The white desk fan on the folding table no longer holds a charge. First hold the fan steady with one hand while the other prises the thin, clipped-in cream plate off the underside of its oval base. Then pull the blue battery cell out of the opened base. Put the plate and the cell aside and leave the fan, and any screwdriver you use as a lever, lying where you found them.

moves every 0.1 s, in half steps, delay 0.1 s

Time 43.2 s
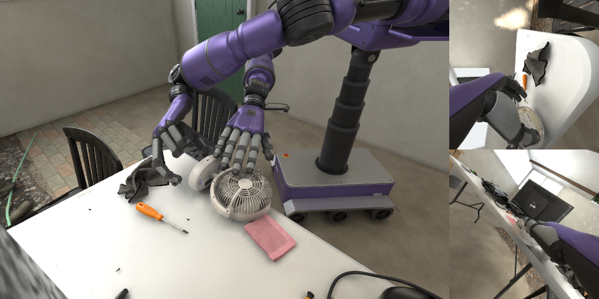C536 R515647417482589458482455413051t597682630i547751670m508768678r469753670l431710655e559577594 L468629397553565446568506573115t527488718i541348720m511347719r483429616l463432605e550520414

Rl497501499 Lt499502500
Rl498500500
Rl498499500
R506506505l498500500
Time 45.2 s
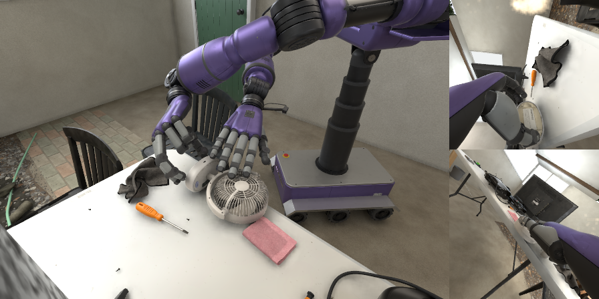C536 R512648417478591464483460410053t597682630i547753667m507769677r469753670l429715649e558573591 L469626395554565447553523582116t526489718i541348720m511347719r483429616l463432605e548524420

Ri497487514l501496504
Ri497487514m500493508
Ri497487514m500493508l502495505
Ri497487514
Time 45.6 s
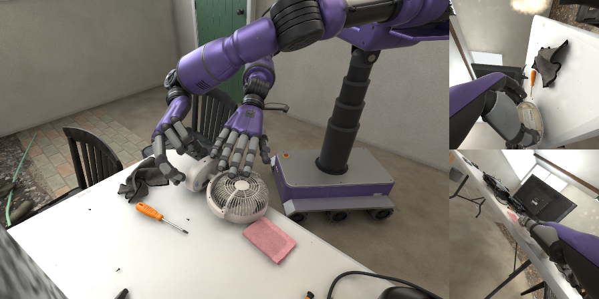C536 R512648417480591463481459411052t597682630i547752668m507769678r469753670l429715648e558574591 L469627395554565447553523582116t526489718i541348720m511347719r483429616l463432605e548525420

Rm501493508 L501500498502502501500
Rl502496505 L501498498503506500500
L504494498503506500500
L504496498
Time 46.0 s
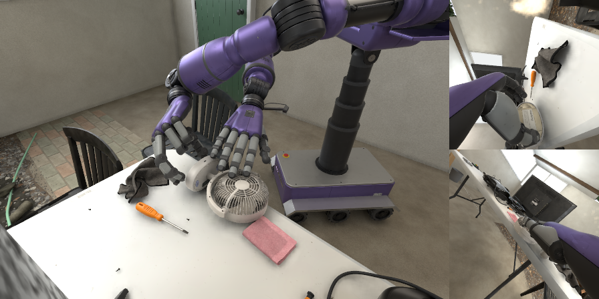C536 R512648417479590463482459411052t597682630i547751669m508768678r469753670l430714649e558574591 L469627395553565445556522580116t526489718i541348720m511347719r483429616l463432605e549523418

Rl502497504 L503500497
hold
Ri496487514
hold
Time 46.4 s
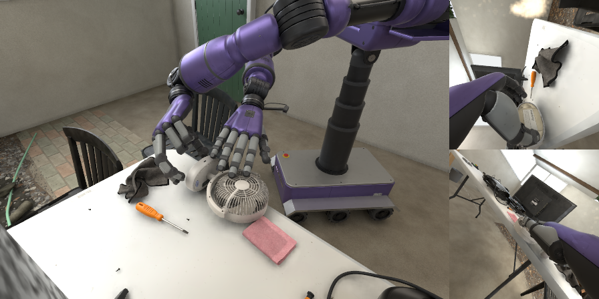C536 R512648417480590462481459411052t597682630i548751669m508768678r469753670l430715649e558574591 L469626395552566446556522580116t527489718i541348720m511347719r483429616l463432605e549523417

hold
Ri495487513 L504500501500504500500
L506500502t499499500
Rm500494507 L507500501498504499500
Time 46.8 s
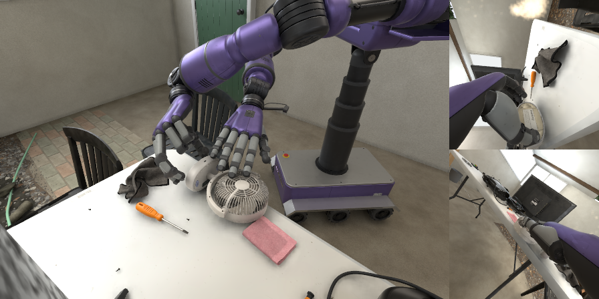C536 R512648417480590462482459411051t597682630i548751670m508768679r469753670l430715649e558574591 L469626396551566445557522579114t528488718i541348720m511347719r483429616l463432605e549522417

L507502501
L507502501
L510502501t497502500
L510502501t496503499
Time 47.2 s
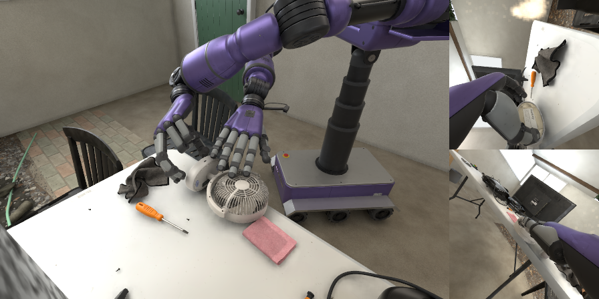C536 R513648417481591462481459411051t597682630i547750670m508768679r469753670l430715649e558574591 L470626396551565444557522579112t529485718i541348720m511347719r483429616l463432605e549522417

Ri495488512 L508504499t495505499
L507504498
Rm500494506 Lt496506500
Ri495489511m500494506
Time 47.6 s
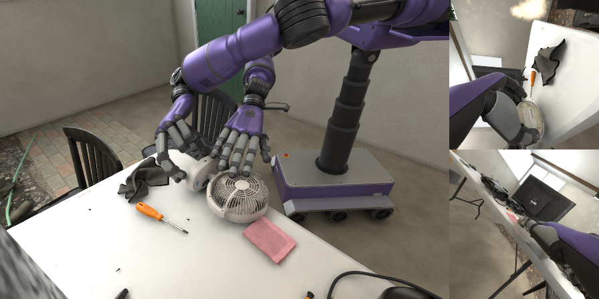C536 R514648417482591462479459411051t597682630i546750671m507768679r469753670l430716648e559575591 L470626397551565444557522579112t527486717i541348720m511347719r483429616l463432605e549522416

Rl502495505 Lt496506500
Ri496490511 Lt496507500
L505502497t495507500
Ri497490511 L505502494t495507499
Ri497490510l503494507 L504502493t495507499
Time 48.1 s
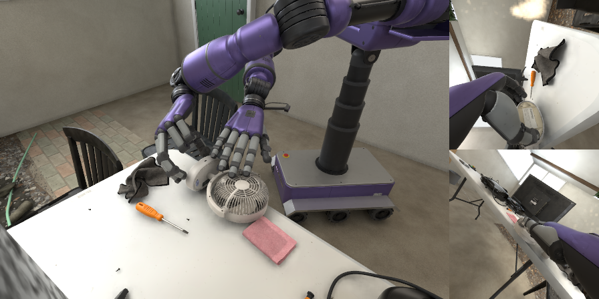C536 R514648417482591462479459411051t597682630i546750670m507768678r469753670l430716648e559575591 L470626396551565444557522579114t527487718i541348720m511347719r483429616l463432605e549522416

R464536517m502494506 L502502494500504500500t495507499
L500500506498516499500
Rl503494508 L497500516497532497500e500492500
Ri498491509m502494507 L499500523497540497500e500482497
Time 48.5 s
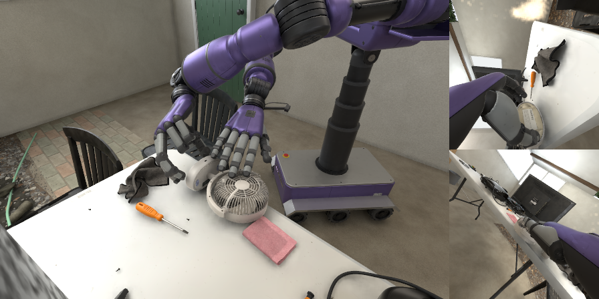C536 R514648417483591462479459411051t597682630i546750670m507768678r469753670l430716647e559575591 L469626397548565441562523575117t527490717i541348720m511347719r483429616l463432605e550520414

Rl503493508 L500502524496540499500t495503500
L502502523497538497500
Rm502494507l503492509 L503504521498536496500t494502500
Ri499492509 L504504511500522497500
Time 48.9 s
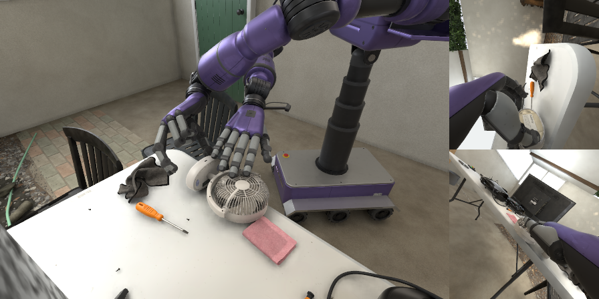C536 R515648417483591462478459412051t597682630i545750670m507768678r469753670l429716647e559575591 L466626402529562427581525553117t527491718i541347720m511347719r483429616l463432605e552514410

Rm503494507 L506502500500508497500t494501499
Ri500492509l504491510
Ri500492508
L504500495
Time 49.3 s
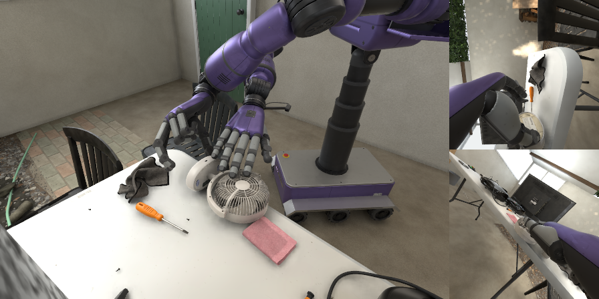C536 R515648417483591462478459412051t597682630i546750670m507769678r469753670l430716647e559575591 L466626403524562425584525548117t527490718i541347720m511347719r483429616l463432605e553513409

Rl503491510 L500500497t494501500
Ri500493508l503490511 L494500500t494500500
L490500505
L489498509
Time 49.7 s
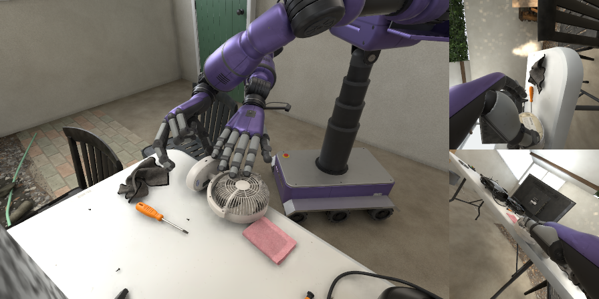C536 R515648417483591462478459412051t597682630i546750670m507769678r469753670l430716648e559575591 L465626403525562425584524548118t523492718i541347720m511347719r483429616l463432605e552514410

Ri500493507 L486498509t500497500
L485500511t503498500
Rl503490511 L484500512t505498500e482520535
Ri501494507l503489512 L483500514e483518538
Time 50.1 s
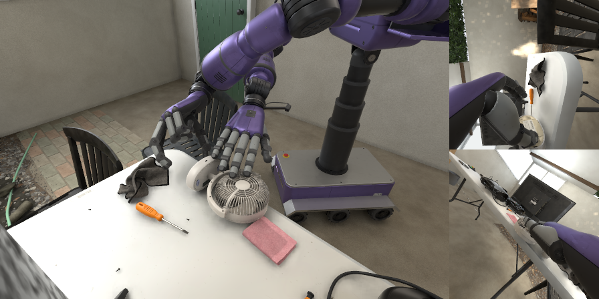C536 R515648417483591462478459412051t597682630i546750670m507769678r469753670l430716648e559575591 L463626405525562425584524548116t522489717i541347720m511347719r483429616l463432605e551514412

L482498511t502500500e483518538
Ri501494507 L482498511
Ri501494506 L488500514
Rm503493507 L493502517
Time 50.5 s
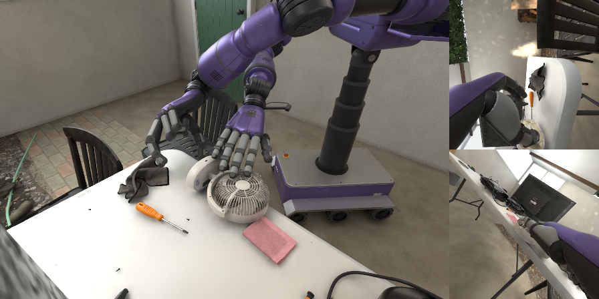C536 R515648417484591462478459412051t597682630i546750670m507769678r469753670l430716648e559576592 L458626409525562425584524548115t526489718i541347720m511347719r483429616l463432605e549515417

Rl503488513 L499500523
Ri502495505l504488513 L505502528
L506502529
Rl504487513 L505502525
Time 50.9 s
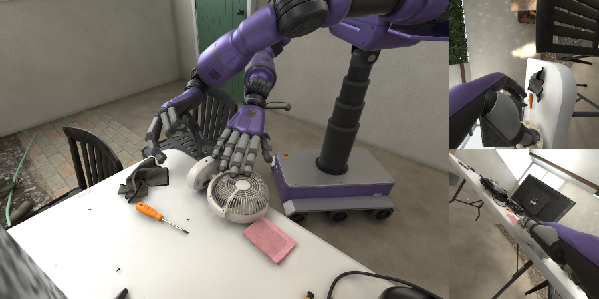C536 R516647417484591462477459412051t597682630i546750671m507768678r469753670l429716648e559576592 L458626414524562425585524548115t526489717i541347720m511347719r483429616l463432605e548516420

Ri503496505l505487514 L502500513
Rm504494508
Ri503497504
Rl505487514
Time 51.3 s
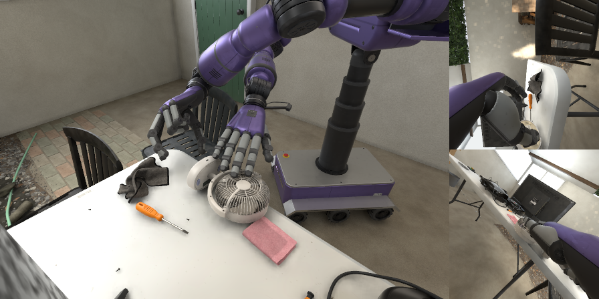C536 R517648417485591461477458412051t597682630i547750671m508769678r469753670l429716648e560577592 L458626417524562425585524547115t526489717i541347720m511347719r483429616l463432605e547516421

Rm503495505l505486514 L501502498
Ri502497503m503496505
Rm503495505 L501502496
R443536514i501497503l504486514 L506500481500494503500
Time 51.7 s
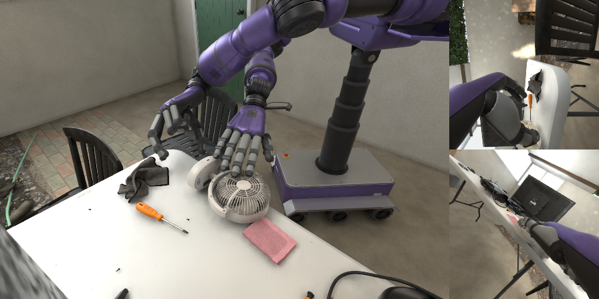C536 R517648417485591461477458412052t597682630i548750670m508770678r469753670l430716648e560577592 L458626417524562425585524547115t526489717i541347720m511347719r483429616l463432605e547516421

R440536514532500518500i501497503m503496504l504486515 L513498464498486506500e494524516
R438536513533500521500i500497503m502493507 L515498455498482506500e495524514
R437536514 L515500455498484506500e494530513
R436538516533500521500i500498502 L516498458496484505500e495534512
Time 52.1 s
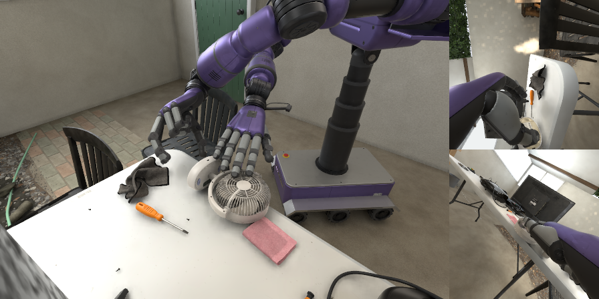C536 R516648416484590460478457412051t597682630i548750671m509768679r469753670l430715649e560578592 L461625410529562427579528555115t526489717i541347720m511347719r483429616l463432605e548517420

R433538519534500522500i500498502l504486515 L517498456497482503500e494532516
R433538519 L517500459500480503500
R433538519533500521500i499498502m500495506e496426435 L515500465502482501500
Rm499495505l503487513e496430438 L510502477500490500500
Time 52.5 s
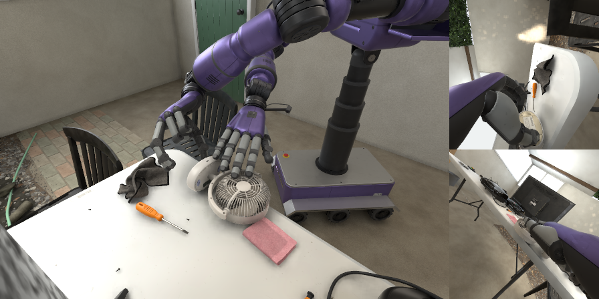C536 R515648416482590460479457412051t597682630i548750670m510767679r469753670l431715649e560577591 L465625402537563431569531565115t526489717i541347720m511347719r483429616l463432605e549519418

Ri498498502l503487513 L504502490500496500500
Ri498498502m498496505
Ri498498503m498495506l502485514
R503500500500500500500i498498503m497496505e497488492 L501502498500500500500
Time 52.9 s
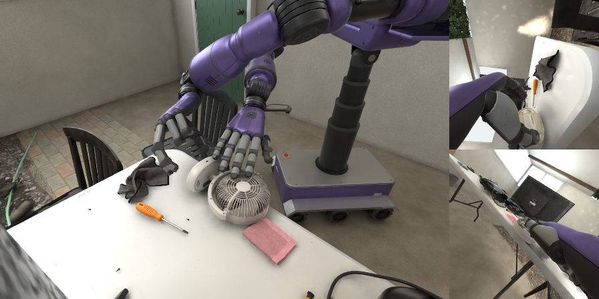C536 R515648415483590460478457413051t597682630i548750670m510767679r469753670l431716648e560577591 L466625400539563433567530568115t526489717i541347720m511347719r483429616l463432605e549519417

hold
Ri500502498m499502498l501488510 L503498500
Rm500504495l499490509
Ri501502498m501504495l499492507
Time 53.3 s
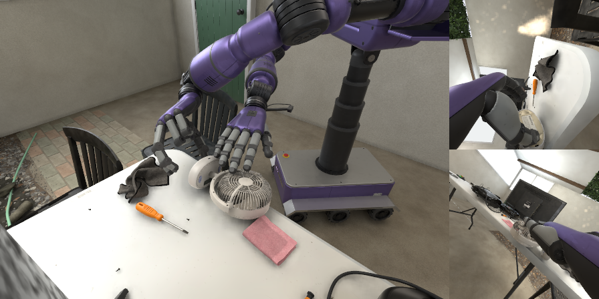C536 R517646414485587454474451417049t597682630i546750671m507765682r469753670l433707656e562582593 L465625400539563433567530568115t526489717i541347720m511347719r483429616l463432605e549519417

Rl500494506
Rl500495505
R498516506l499496504
R495516509514496502500l499497503
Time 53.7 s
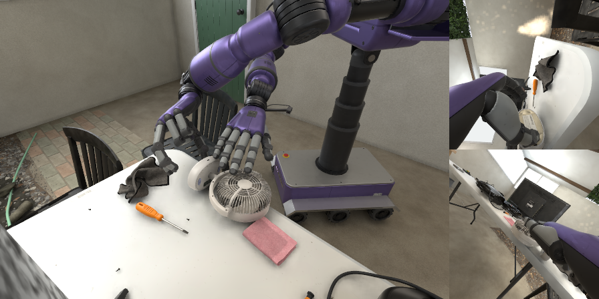C536 R515646415482588456478453414051t597682630i547751670m508768679r469753670l432708656e561580592 L465625400539563433567530568115t526489717i541347720m511347719r483429616l463432605e549519417

R489516512520494502500l499499501e482438466
R485518514523494504500l499500501e486436461
R481518515523494507500l499499501e490442460
R478518516523494507500l500498503e496452462
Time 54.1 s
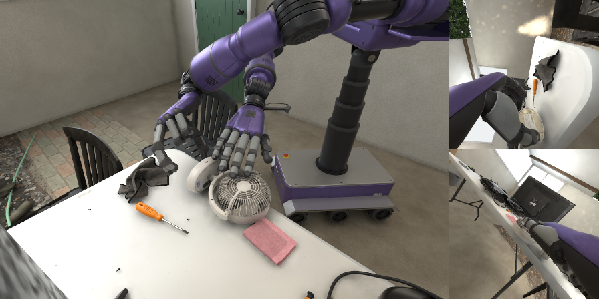C536 R514647416482591462480459411052t597682630i547752669m508768678r469753670l430714650e559574590 L466625400539563433567530568115t526489717i541347720m511347719r483429616l463432605e549519417

R479518518523494507500i500499501l500497503e500460460
R480518517523496504500i500498502
R484520515521498503500m500498503l500498502
Ri500494506m500497504l500497503
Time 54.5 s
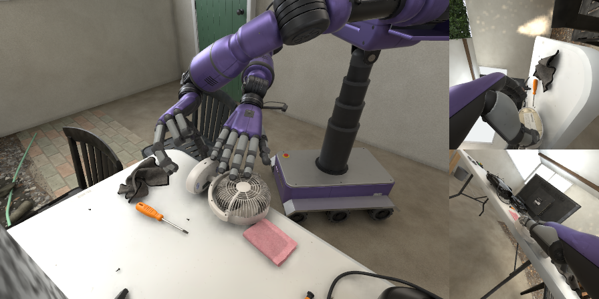C536 R511647417479592466485463408055t597682630i547755664m508771675r469753670l430715650e558570589 L465625400539563433567530568115t526489717i541347720m511347719r483429616l463432605e549519417

R494520510518502497500i500493509m500496506
Ri500493508m500495507l500498502
Ri500493509m500495506
Ri500491511m500494507 L501500496501498498500
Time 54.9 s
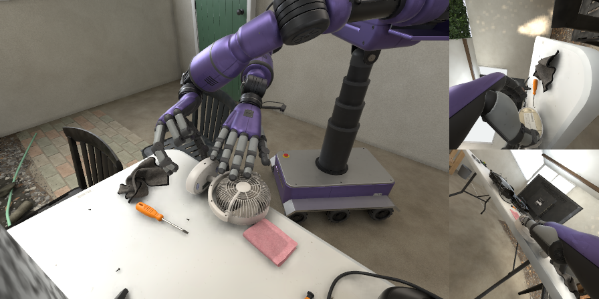C536 R510647418477591467488463408055t597682630i547756663m507772675r469753670l431714650e558569588 L466625400539563433567530568115t526489717i541347720m511347719r483429616l463432605e549519417

Ri500491511 L500504479508490497500
Ri500489513m500494507l499499501 L499506465514482493500
Ri500488514m500494507l499500500 L503504466512486495500
Ri500487514m500493507 L506502478
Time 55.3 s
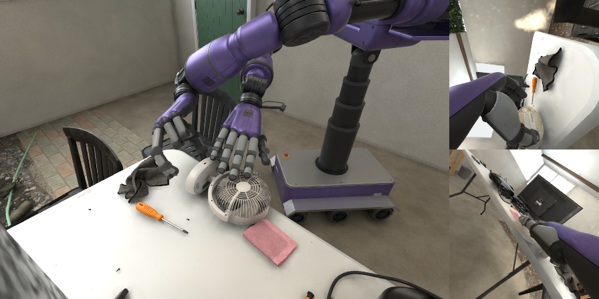C536 R510647417477591467487463408054t597682630i547755665m507771676r469753670l430714650e558569588 L466626396548565441562523575115t526489717i541347720m511347719r483429616l463432605e549521417

Ri500487514 L508498491
Ri500486515 L508498497499502502500
Rl500501499 L508502497
Ri500486515m501494506 L507502498
